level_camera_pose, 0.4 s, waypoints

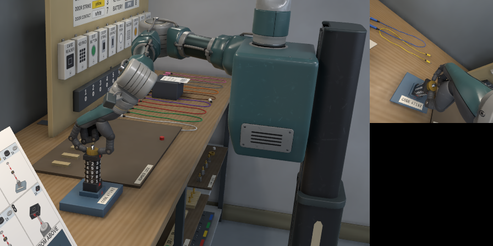R -190 481 1136, 2 100 0, -95 2 30, 16, tips 14 25 106, 18 68 107, 7 45 63, -10 43 56, -22 42 51. Base. Camera 605, 2 32 95, 100 -6 0
R452620534502600500405502530016t500500500i500500500m500500500r500500500l500500500 B500500500

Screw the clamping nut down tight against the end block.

R452620534500600500411500454018t501498500i500501500m500499505r500498504l500500502
